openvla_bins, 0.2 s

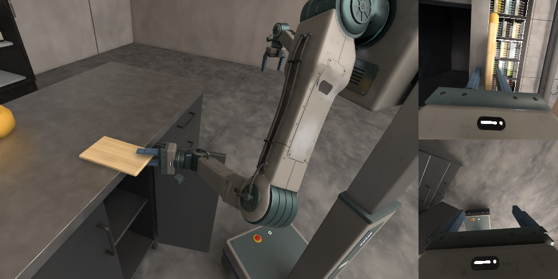R 364 -416 1341, -9 81 58, 89 -19 41, 110. L -238 58 797, -99 -9 -4, 10 -81 -58, 34. Camera 951, 10 -81 -58

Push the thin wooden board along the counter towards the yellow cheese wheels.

128 128 128 128 128 128 255 134 128 123 127 138 126 171
